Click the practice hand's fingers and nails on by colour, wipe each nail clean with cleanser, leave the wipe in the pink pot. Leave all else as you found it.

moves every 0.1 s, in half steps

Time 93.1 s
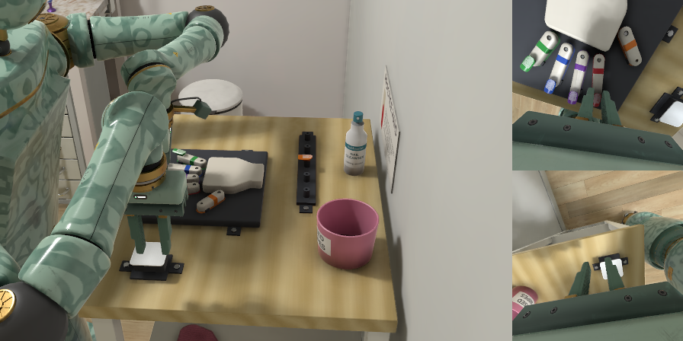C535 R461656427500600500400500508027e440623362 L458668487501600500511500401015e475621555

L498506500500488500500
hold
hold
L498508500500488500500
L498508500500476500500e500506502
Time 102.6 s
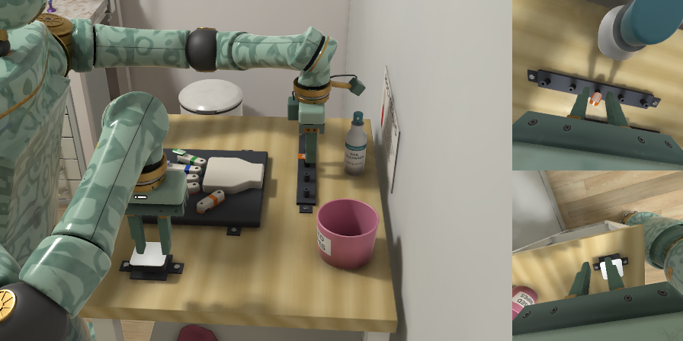C535 R462656427500600500400500508027e440623362 L527670514500600501494501400030e474634559

L498502500500506500500
L496504501500514500500
L496504501500516500500
L498502500500516500500
L498502500500516500500
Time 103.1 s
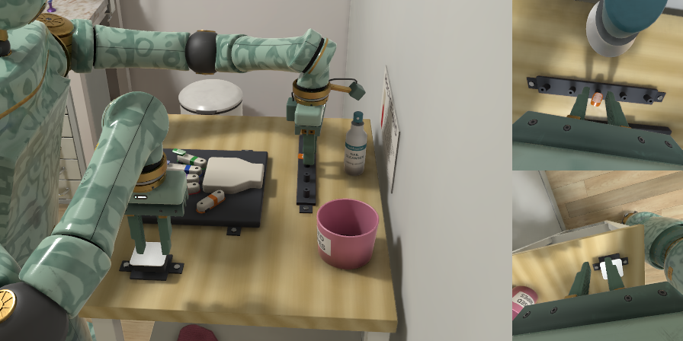C535 R462656427500600500400500508027e440623362 L526672514500600500481500402030e473635559

L498502498500514500500
L498502498500508500500
L498500500
hold
hold
L498498498498500500496
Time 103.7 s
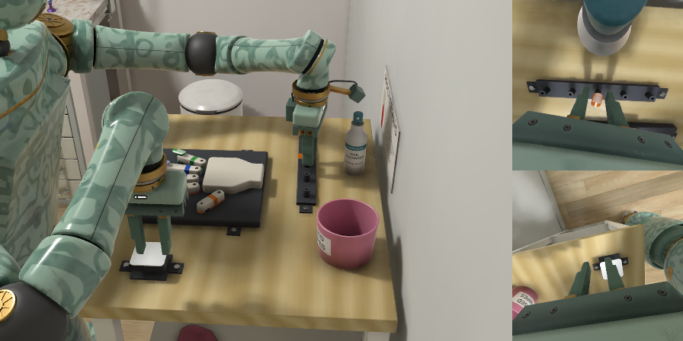C535 R462656427500600500400500508027e440623362 L526672514500600500476500403030e473636559

hold
hold
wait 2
L498500500500502500486
hold
L500504498500500500500
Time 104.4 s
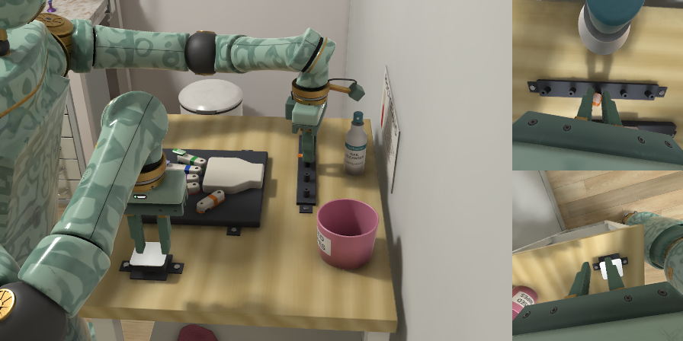C535 R461656427500600500400500508027e440623362 L526671514500600500475500403016e473636559

hold
hold
hold
L500504498500500500511
hold
hold
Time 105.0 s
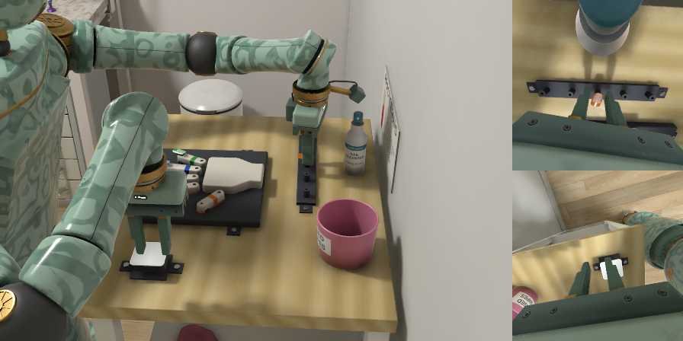C535 R462656427500600500400500508027e440623362 L526672514500600500475500403028e473636558

hold
L498500500
L498504500
hold
L500500500
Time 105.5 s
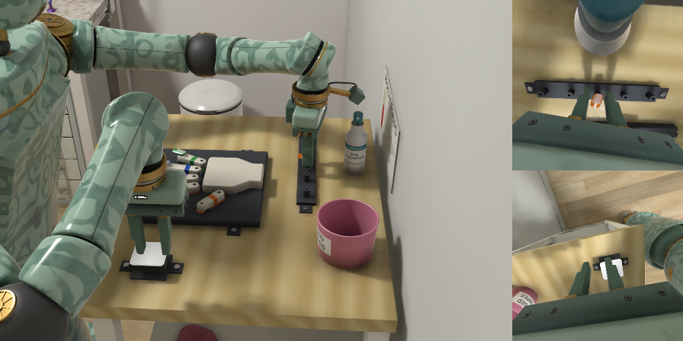C535 R462656427500600500400500508027e440623362 L526673514500600500475500403028e473636559

hold
hold
L498498500500508500496
L498498498500516500500
L498500498500512500500
hold
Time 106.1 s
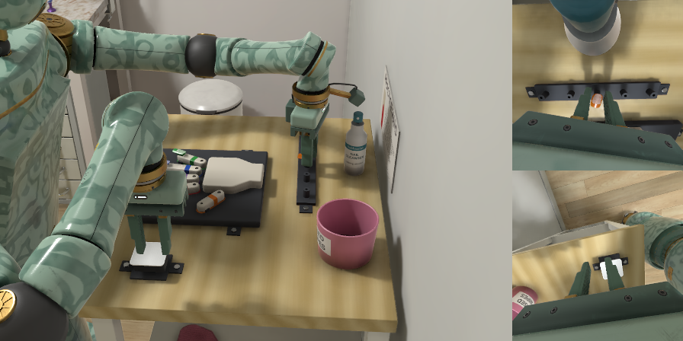C535 R462656427500600500400500508027e440623362 L526673513500600500468500405024e473637558

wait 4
L500498500500500500489
hold
hold
hold
L498498500
hold
hold
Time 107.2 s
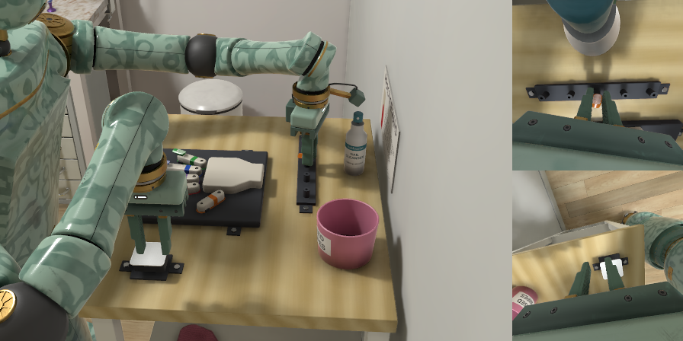C535 R462656427500600500400500508027e440623362 L526673514500600500468500405017e473637558

L498484500
L496468499500498498500
L480460487500492500500
L461460474500482500500
L433474455500466500500
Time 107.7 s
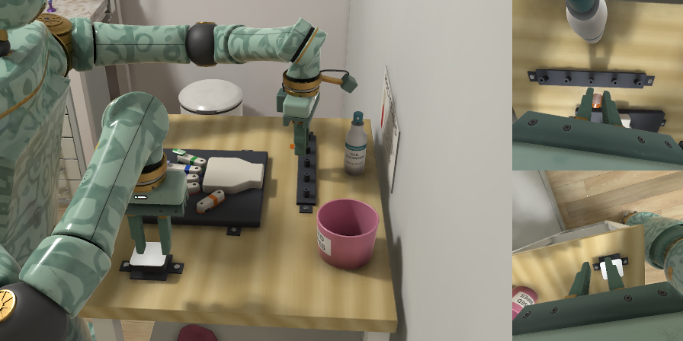C535 R462656427500600500400500508027e440623362 L520664509501600500478500402017e474631560

L410490438498454502500
L399498432498450502500
L397500431498448502500
L396500429498448502500
L396500429498450502500
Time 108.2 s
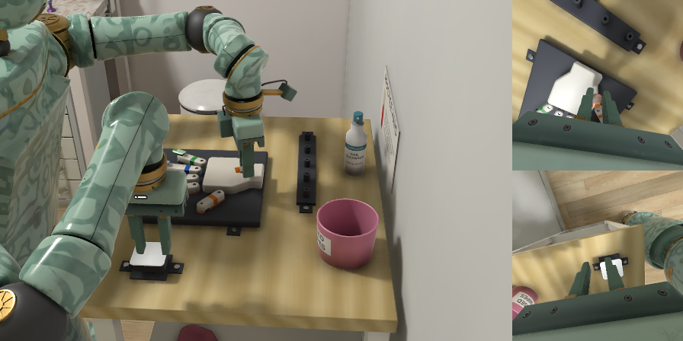C535 R462656427500600500400500508027e440623362 L494664489501600500526500404017e475622558

L404502436498454502500e505474459
L417504443498458502500e505478457
L440506458498470502500e502486465
L463508474500482500500
L480506489500490500500
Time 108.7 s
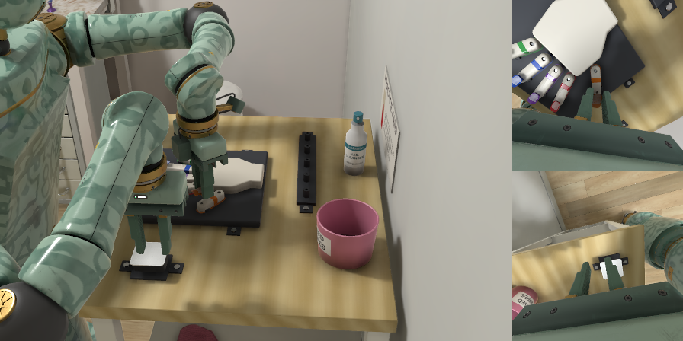C535 R461656427500600500400500508027e439623362 L477665477501600500553500415017e476616548

L493502497
hold
hold
L500510502
L500520502
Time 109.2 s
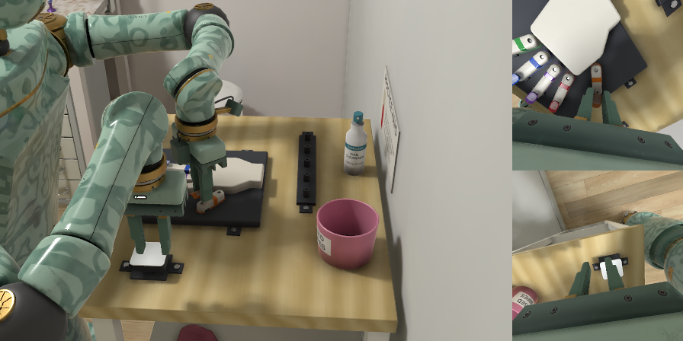C535 R461656427500600500400500508027e439623362 L478667477500600500554500416017e476617548

L498518500
L497510496
L498506498500496500500
L498504500500490500500
L498504502500480500500
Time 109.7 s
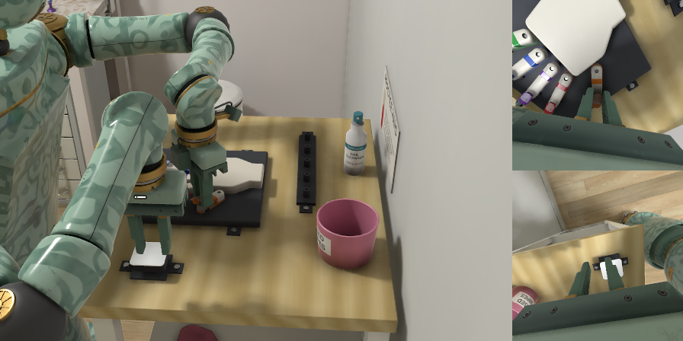C535 R461656427500600500400500508027e439623362 L477669477501600500558500419017e476619548

L498504502500474500500
L498504500500482500500
hold
hold
L498504500500486500500
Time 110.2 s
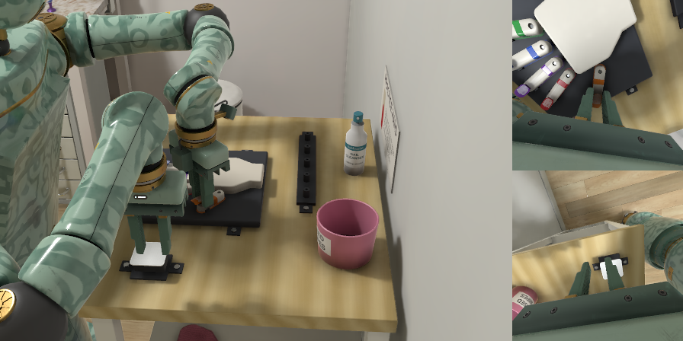C535 R461656427500600500400500508027e439623362 L477670477501600500568500426017e476617548

L498506502500476500500
L498508500500484502500
L498510500
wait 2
L498504500500500500500
L498500500500500500510
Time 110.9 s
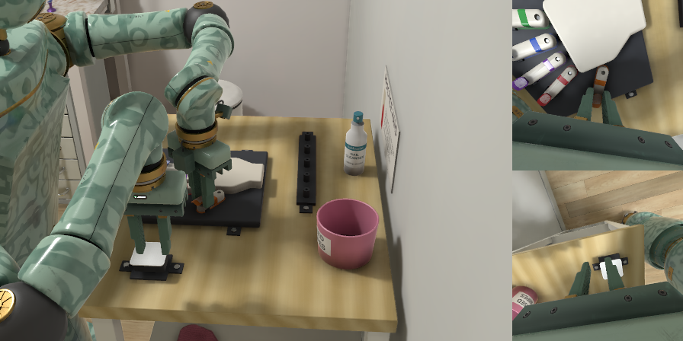C535 R461656427500600500400500508027e439623362 L477670477500600500574500433017e476616548

L498500500500500500508
hold
L498498500
L498496500
L500486500
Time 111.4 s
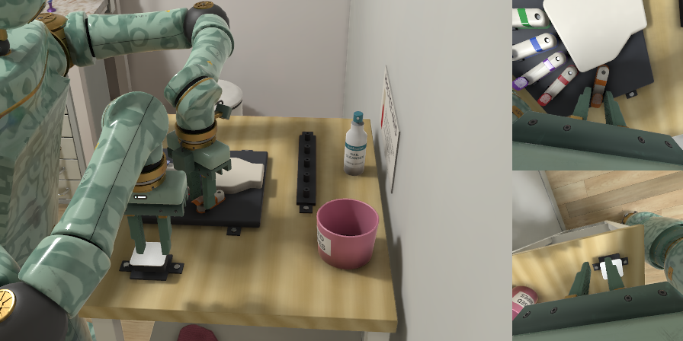C535 R461656427500600500400500508027e439623362 L477670477500600500574500433025e476616548

L500476500
L496476499
L493482497
L495490497
hold
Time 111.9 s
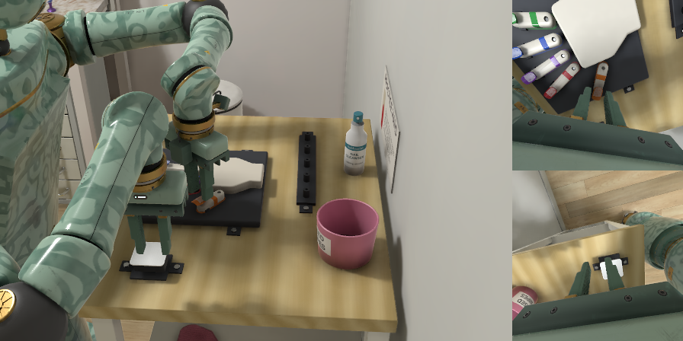C535 R461656427500600500400500508027e439623362 L476665476500600500574500433025e475612548

hold
L500500500500500500475
hold
hold
hold
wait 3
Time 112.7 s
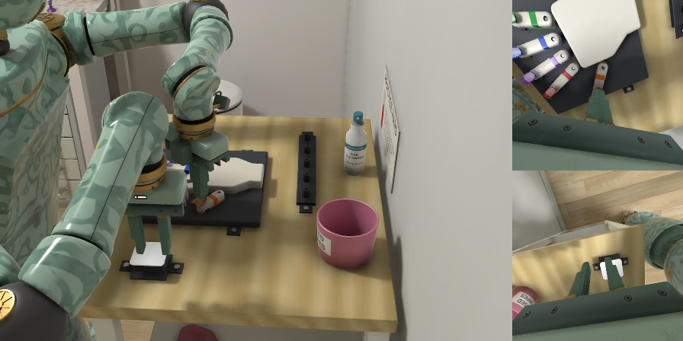C535 R462656427500600500400500508027e439623362 L477665476500600500574500433000e475613548

hold
L498500500
L498506500
L498514500
L500516500
L500516500
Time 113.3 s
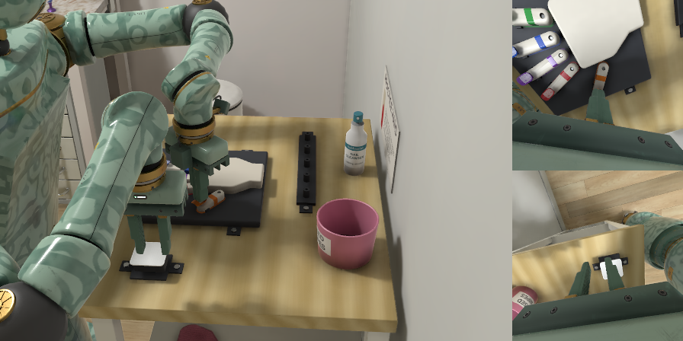C535 R461656427500600500400500508027e439623362 L476667476500600500574500433000e476614548

L498520500
L498522500
L500522500
L500526500
L500528500
L498530500
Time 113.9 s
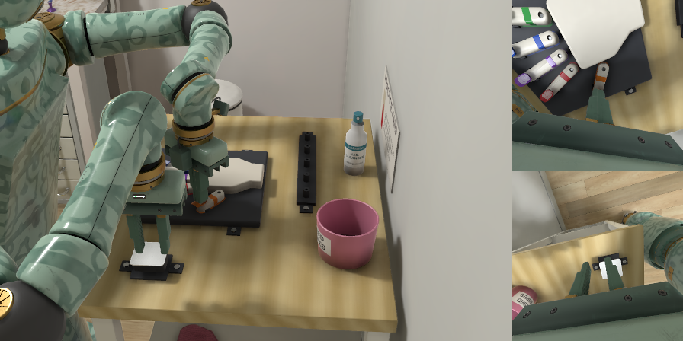C535 R461656427500600500400500508027e439623362 L476668476501600500574499433000e476615548

hold
L498532500
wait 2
L498510500
L503488506e501498506
L517472529500508502500
L533464559500518500500
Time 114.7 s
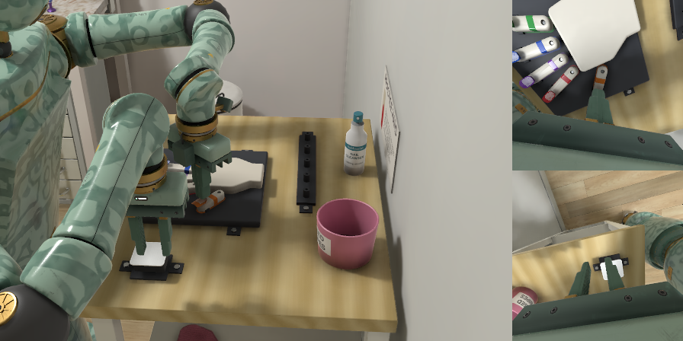C535 R462656427500600500400500508027e440623362 L478666479500600500573500431000e476614550

L549472583500524500500
L559486595500528500500
L562490601500530500500
L561490603502530500500
L561490603502530500500
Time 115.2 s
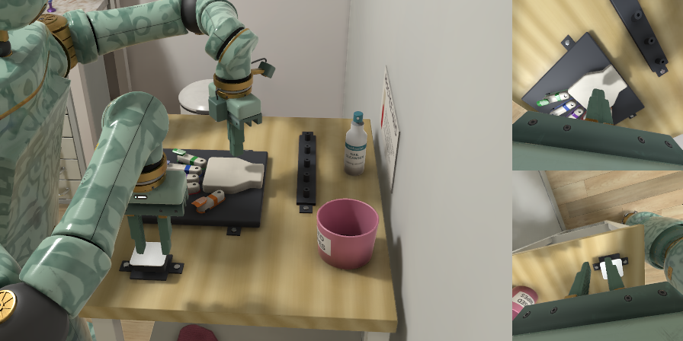C535 R461656427500600500400500508027e440623362 L493661505500600499552500415000e470617573

L562490603502530500500
L564490603502530498500
L562490601502530498500
L562490603502530500500
L562488601502530500500
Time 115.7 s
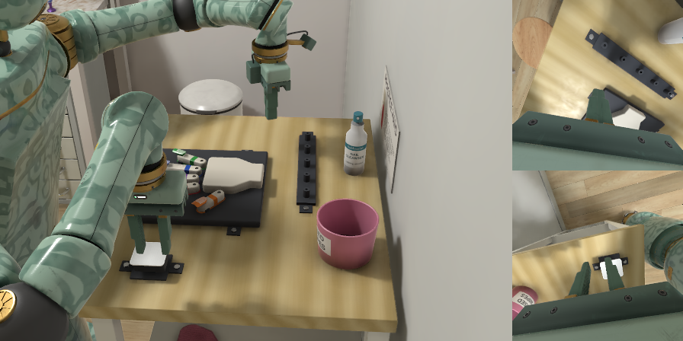C535 R461656427500600500400500508027e440623362 L509658535500600500525500403000e463622586

L564488603500530500500e490518514
L562490601500528500500
L556492592502526498500
L550490581502524498500
L539492558502518498500
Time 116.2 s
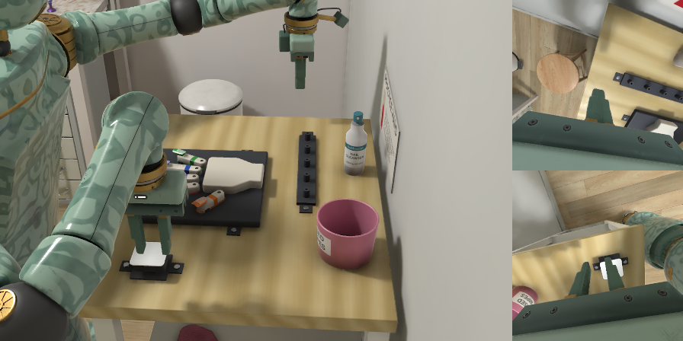C535 R462656427500600500400500508027e440623362 L524656562500600499499499400000e462625588

R498500502 L525496538502512498500
R493508517 L511498516
R486518535 L503498504
R482528550 L502498500502500500500
R482532558
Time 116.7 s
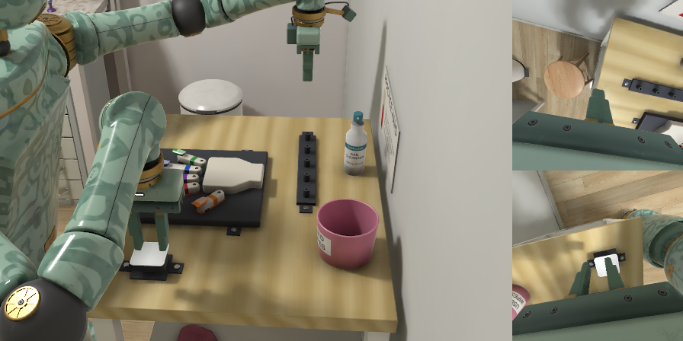C535 R460659432500600500400500508027e445626367 L528655567500600499493499400000e463625586

R484526547
R487516531
R493506516
hold
L498500500
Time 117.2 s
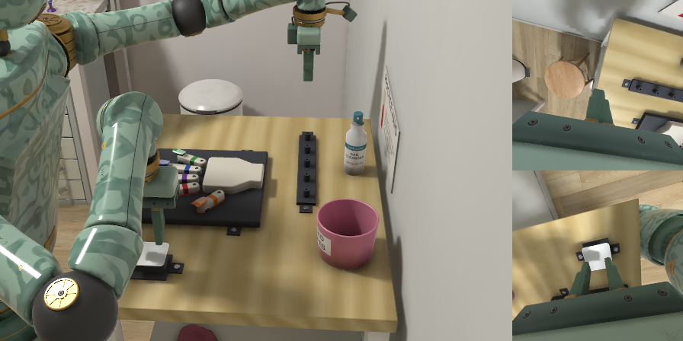C535 R457664441500600500400500508027e450630373 L528655567500600500493500400000e463625586

hold
R498502500 L499498496500498500500
R498514498 L506492477496490501500
R498526498 L514486453494480499500
R498524498 L524478425492470499500
R498518498 L530472403487460498500
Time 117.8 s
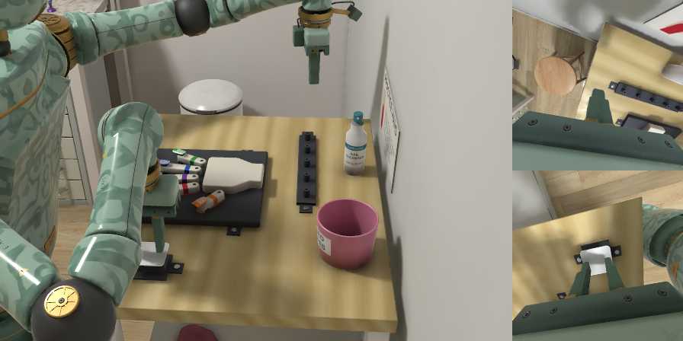C535 R456668441500600500400500508027e449633372 L531653557500600496508496400000e467622580

R500514498 L534466393485456496500
R500512500 L537466388485452496500
R498506500 L539466386485452495500
R498504500500500500490 L539466386484452493500
R498504500500500500490 L537468396486456490500
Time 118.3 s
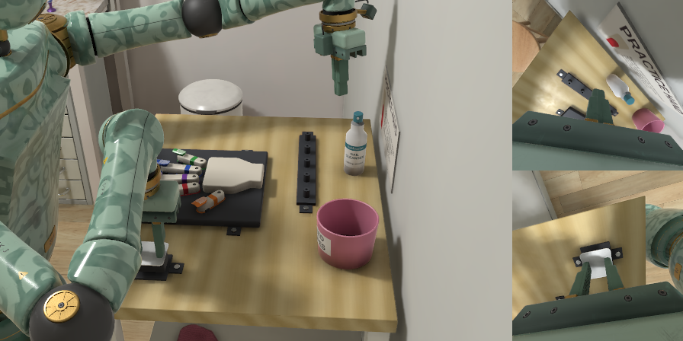C535 R456670441500600500400500508017e448634372 L543644527509598484550482415000e474614558

R500504500500500500491 L533472409490462492500
R500504500500500500491 L525478433493472493500
R500502500500500500495 L517486456495482495500
R498488500 L509494480497490496500
R502472502500498500500
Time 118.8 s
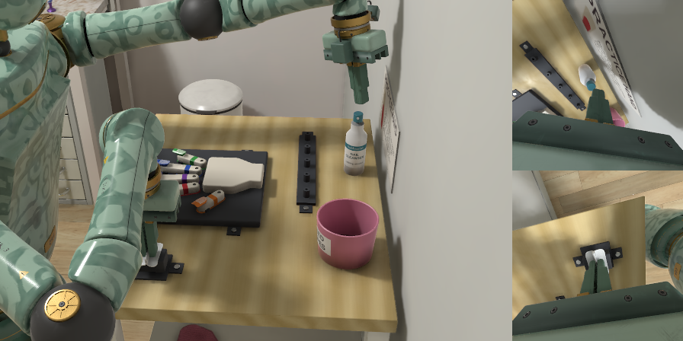C535 R456670441500600500400500508002e449633372 L549639511517597482567475430000e475609544

R520466513501492496500
R541468525500482490500
R568474539500472486500
R590478551501464482500
R601478556502460477500
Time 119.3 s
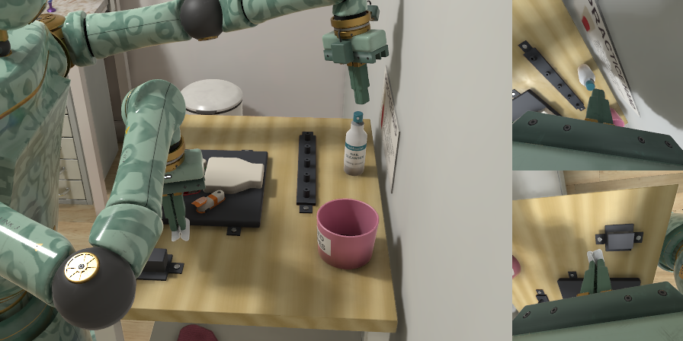C535 R471662450509600501401509488002e455625380 L550639511518597482568474431000e475609544

R604478559504458477500
R604478559508458476500
R602480560510458476500
R602478561510458478500
R602476563510458478500
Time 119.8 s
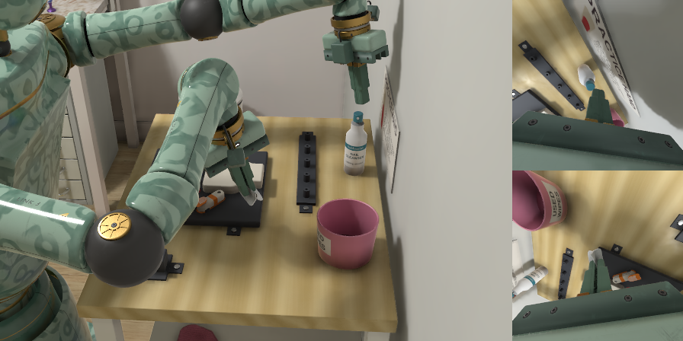C535 R499656467525596515417529452002e462622393 L549639511518597482568474431000e475609544

R602476563513460480500
R600478562515460481500
R600478562517458481500
R596478561517460481500
R587480556518464485500
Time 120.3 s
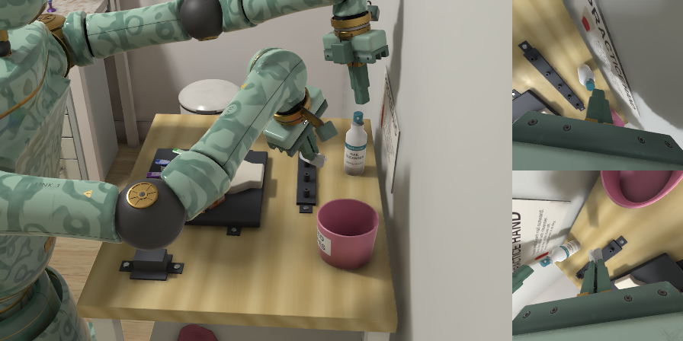C535 R527650484528588538447548430002e467623410 L550639511518597482568474431000e475609544

R573482548516468487500
R555486535510476490500
R537490524507486493500
R516494511
R505498503502498498500
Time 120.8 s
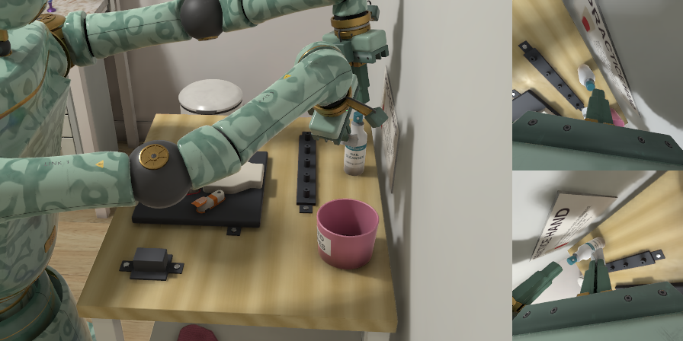C535 R539647493525582551464557426002e467620426 L550639511518597482568474431000e475609544

hold
hold
R508498497500510500500 L496512501
R517498493500518500500 L496526503
R517498495502518500500 L498528502
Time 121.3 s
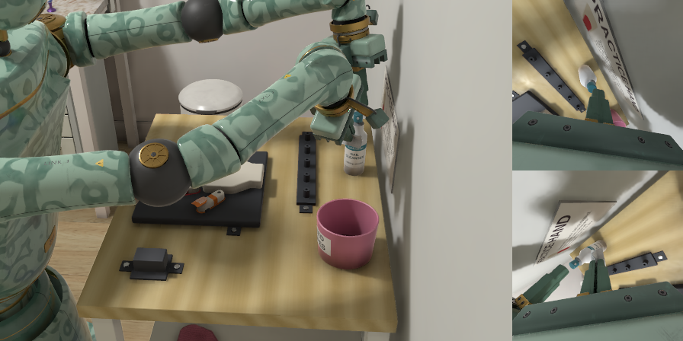C535 R542647493529582549459557429002e467620427 L549642511518597482568474431000e475612546

R513498496502514500500 L498518500
R506498497500508500500 L496514501
R500498500 L498514500
L498516500
L500516498
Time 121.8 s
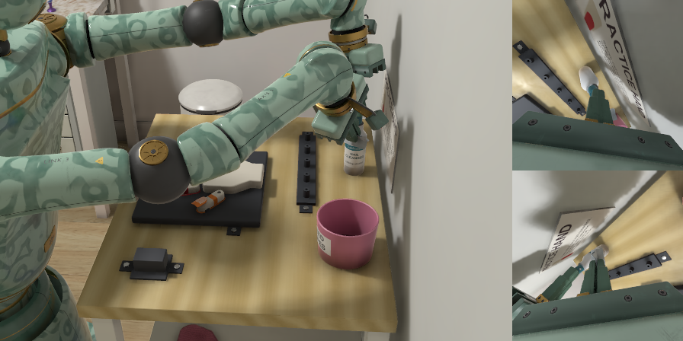C535 R544647492532582548454557432002e467619428 L549646511518597482568474431000e476615548

L500516500
L498516500
L500506500
L500494500
L500486500
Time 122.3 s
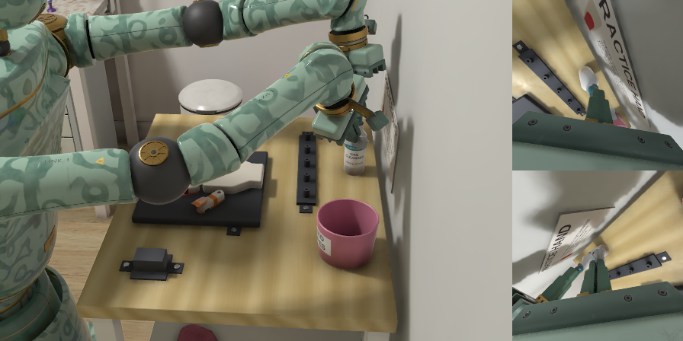C535 R544648492532582548454557432002e467620428 L549646511518597482568474431000e476615548

L498484500
L498494498e498490500
L498506498
L498514500
L500516500
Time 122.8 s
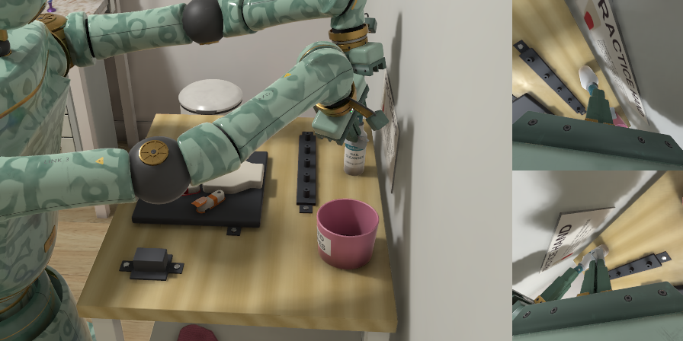C535 R544647492532582548454557432002e467619428 L549645511518597482568474431000e476614548

L500514500
L500514500
L500516500
L500518502
L500518502
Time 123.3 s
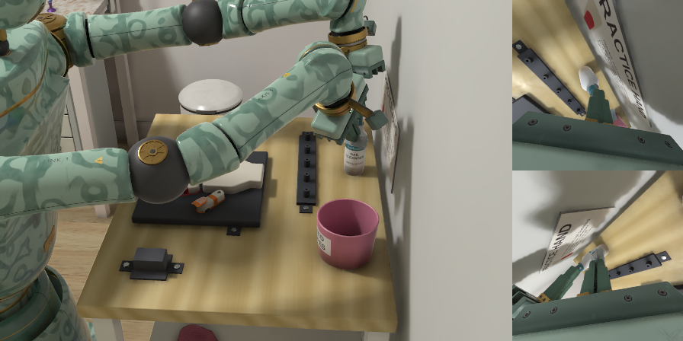C535 R543647492532582548454557432002e467619428 L549646511519596482567474431000e476615549

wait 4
R504500501
hold
hold
L500518500500500502500
hold
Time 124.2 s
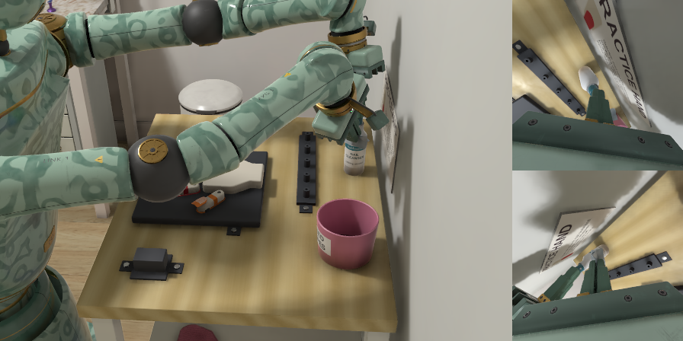C535 R544647492532582548454557432002e467619428 L549647511519596481567473431000e476615549

R498502500 L500516502
R479506508496500503500 L500498502
R456510516493498505500 L500478502
R429514522487498508500 L498456502
R405518529484496511500 L493442505500502500500
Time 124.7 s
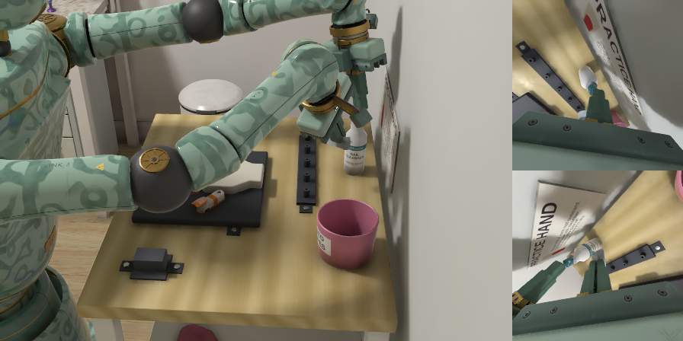C535 R535650495529586543453552429002e467621424 L549642512518597481568474431000e475611547

R392522531480496514500 L475446521502506500500
R386524534478496516500e498500502 L458464538504514501500
R384526536478496516500 L437488560505522505500
R382524535478496516500 L419508573507530507500
R382522535478496516500 L412518578509534507500
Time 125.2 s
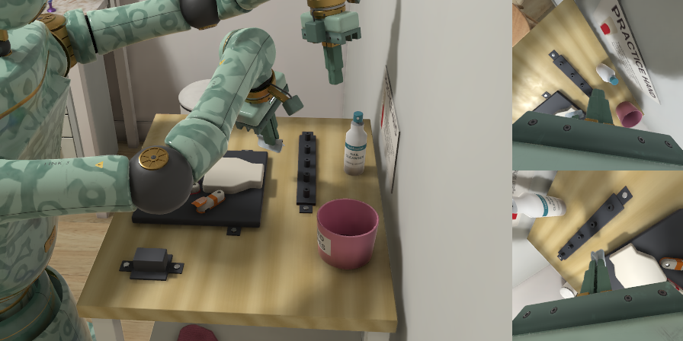C535 R507656503519594528450534420002e467620424 L538634521514597482558477422000e472612565

R382522535478496516500 L410520580512534508500
R384522534478496516500 L410522580512534508500
R386522534478496516500 L412520580509534507500
R396520530480496514500 L412518580509534507500
R409516526482498511500 L413520582511534506540e435494582
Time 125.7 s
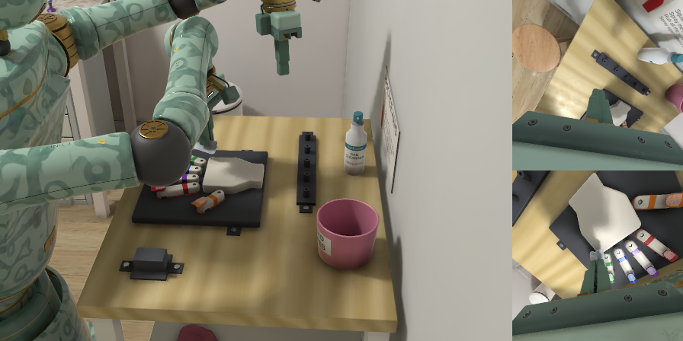C535 R476662511505599509450511414002e466617437 L514639542505599488531487406000e459616591

R432512520487498508500 L413520582513534506540e427490580
R456508514493498505500 L414518578511532504540e425492570
R477504506 L421516571509530505511e425500562
R492500501498500502500 L432514563509526503500
L453510545506520501500
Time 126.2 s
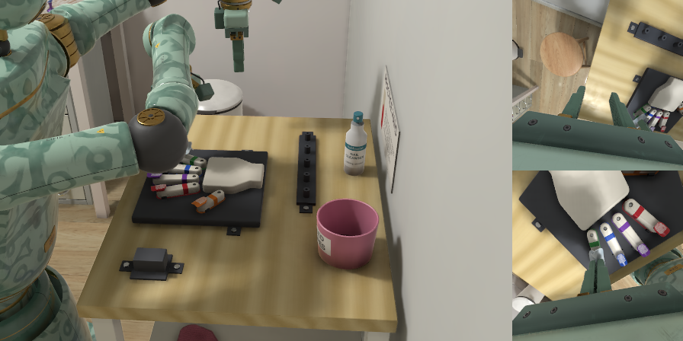C535 R462664515500600500450500413002e464617443 L490644564501600498500498400045e439615609

L468506528504512501500
L482502513502506502500
hold
hold
hold
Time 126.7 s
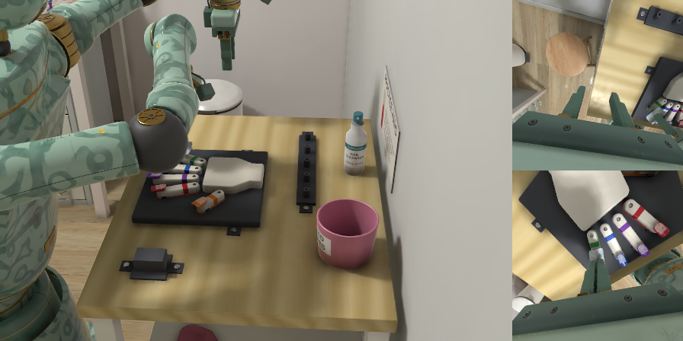C535 R463664515500600500450500413002e464617443 L485645567501600500493500400045e434616611

hold
hold
R496500499
hold
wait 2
R500508500
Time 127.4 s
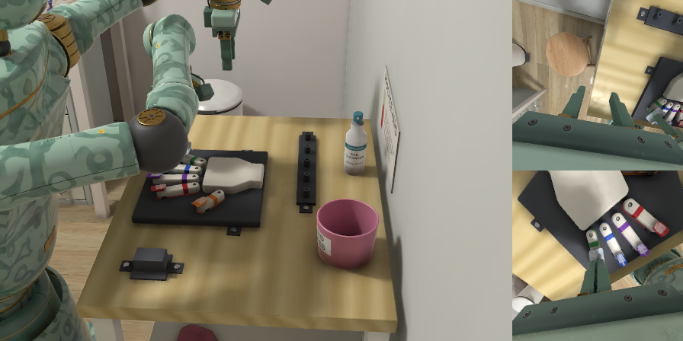C535 R462664515500600500450500413002e464617443 L485645567500600500493500400045e434616611

R500518498
R500520498
R498514500
R491506506
R485500509
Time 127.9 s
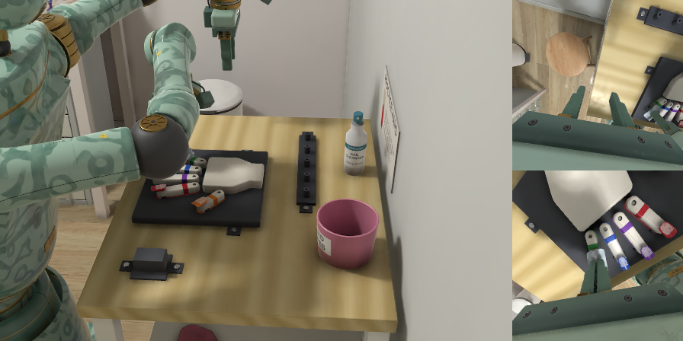C535 R462668515500600500450500413002e464620443 L485645567500600500493500400045e435616611

R496500501
R507500493
R502500498
R491500506
R496500503
